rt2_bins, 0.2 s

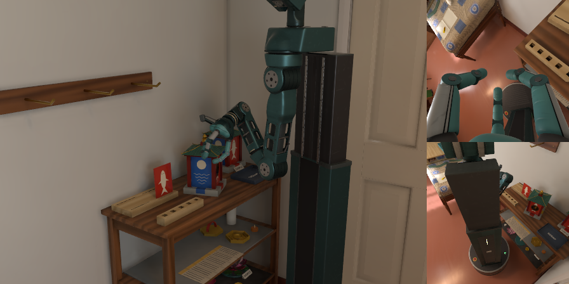R 299 -149 296, 60 13 -79, -63 -54 -56, 39, tips 0 -31 152, 23 13 152, -23 13 152. Base. Camera 1048 1234 782, -47 -84 -26, -87 49 -1

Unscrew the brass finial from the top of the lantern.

0 111 91 131 142 142 88 178 128 128 128 128 128 128 128 128 128 128 128 128
